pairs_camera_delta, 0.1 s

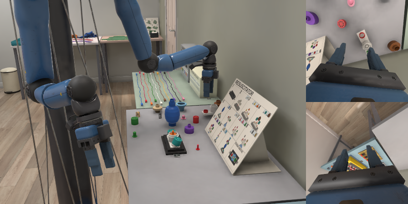R -136 179 850, 25 97 6, 42 -16 89, 52. L 282 -49 1574, 3 95 32, 41 -31 86, 62. Base. Camera 623, -3 -94 -33

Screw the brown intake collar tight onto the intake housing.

R: position x=+0 y=+0 z=+0 rotation rx=-0.1 ry=+0.0 rz=+0.0 | L: position x=+28 y=-22 z=+32 rotation rx=+0.0 ry=-7.9 rz=-3.2 | base forward=+0 left=+0 turn_left=+0.0
